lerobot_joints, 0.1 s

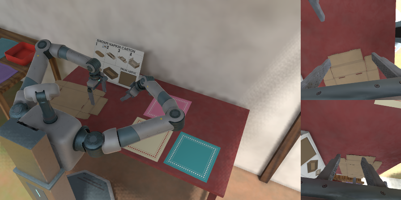R joints 100 51 -96 108 -59 57 -41, 579 -120 918, 0 65 -76, -100 0 0, 64. L joints 113 20 -95 114 111 -84 2, 475 20 943, 0 -1 -100, -100 0 0, 128. Torso joints 546. Base. Camera -522 -801 2158, 65 29 -70, 42 -91 2
{"right_j1.pos": 100.0, "right_j2.pos": 50.7, "right_j3.pos": -95.6, "right_j4.pos": 107.7, "right_j5.pos": -58.5, "right_j6.pos": 57.3, "right_j7.pos": -40.8, "right_grip.pos": 50, "left_j1.pos": 113.2, "left_j2.pos": 20.4, "left_j3.pos": -94.9, "left_j4.pos": 114.3, "left_j5.pos": 111.0, "left_j6.pos": -84.0, "left_j7.pos": 2.0, "left_grip.pos": 100, "t1.pos": 546.4, "forward.pos": 0.0, "left.pos": 0.0, "turn_left.pos": 0.0}

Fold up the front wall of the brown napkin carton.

{"right_j1.pos": 99.9, "right_j2.pos": 50.7, "right_j3.pos": -95.6, "right_j4.pos": 107.6, "right_j5.pos": -58.5, "right_j6.pos": 57.3, "right_j7.pos": -40.9, "right_grip.pos": 50, "left_j1.pos": 113.1, "left_j2.pos": 20.4, "left_j3.pos": -95.0, "left_j4.pos": 114.2, "left_j5.pos": 110.9, "left_j6.pos": -84.0, "left_j7.pos": 1.9, "left_grip.pos": 100, "t1.pos": 546.4, "forward.pos": -19.8, "left.pos": 56.0, "turn_left.pos": 1.2}
